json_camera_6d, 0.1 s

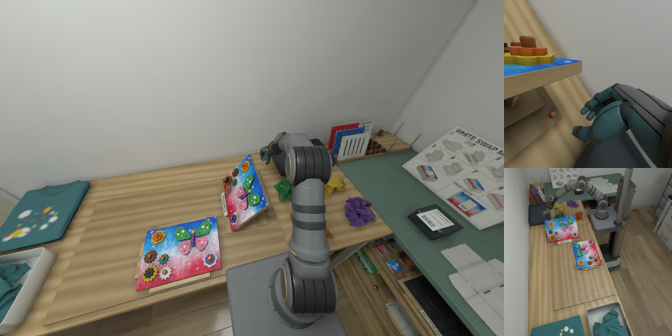R 69 -36 868, 1 70 71, -47 -63 62, 21, tips 13 22 104, 18 56 106, 3 56 105. Base. Camera 748, 0 -69 -72
{"arm": {"position": [0.069, -0.036, 0.868], "rotation": [-0.882, 0.341, -0.326, -0.471, -0.628, 0.620], "gripper": 0.021, "thumb": [0.013, 0.022, 0.104], "index": [0.018, 0.056, 0.106], "middle": [0.003, 0.056, 0.105]}, "base": [0.000, 0.000, 0.000]}

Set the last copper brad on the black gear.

{"arm": {"position": [0.045, -0.004, 0.921], "rotation": [-0.674, 0.532, -0.512, -0.739, -0.486, 0.467], "gripper": 0.021, "thumb": [0.013, 0.022, 0.105], "index": [0.018, 0.056, 0.106], "middle": [0.003, 0.056, 0.105]}, "base": [0.000, 0.000, 0.000]}
